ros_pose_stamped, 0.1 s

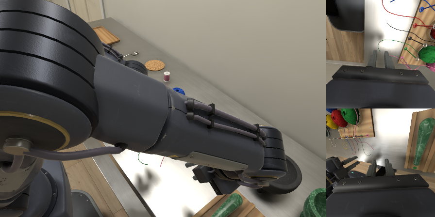R 413 -367 137, 2 50 -87, -3 -87 -50, 24. L 378 -182 93, 4 0 -100, 100 2 4, 21. Camera 158 -535 609, 48 55 -68, 77 -64 3
right_pose: {position: {x: 0.4126, y: -0.3674, z: 0.1371}, orientation: {x: -0.966, y: 0.018, z: -0.005, w: 0.257}}
right_gripper: {position: 0.0240}
left_pose: {position: {x: 0.3780, y: -0.1823, z: 0.0930}, orientation: {x: 0.698, y: 0.716, z: 0.014, w: 0.013}}
left_gripper: {position: 0.0209}

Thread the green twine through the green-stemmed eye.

left_pose: {position: {x: 0.3733, y: -0.1839, z: 0.0782}, orientation: {x: 0.670, y: 0.743, z: -0.001, w: 0.002}}
